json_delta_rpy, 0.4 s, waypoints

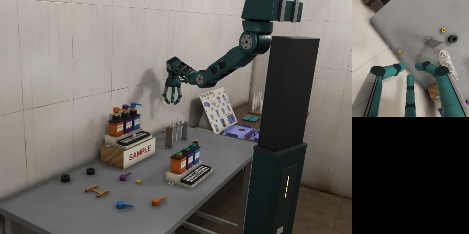R 667 -52 209, 0 0 -100, -73 69 0, 25, tips 0 -21 152, 18 11 152, -18 10 152. Base. Camera -895 1267 702, 73 -63 -28, -64 -76 6

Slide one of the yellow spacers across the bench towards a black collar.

{"arm": {"position": {"x": 0.4, "y": -0.1, "z": -102.5}, "thumb": {"thumb_x": 0.0, "thumb_y": 0.1, "thumb_z": 0.2}, "index": {"index_x": -0.8, "index_y": 0.1, "index_z": 0.2}, "middle": {"middle_x": -0.4, "middle_y": -0.2, "middle_z": 0.1}}}
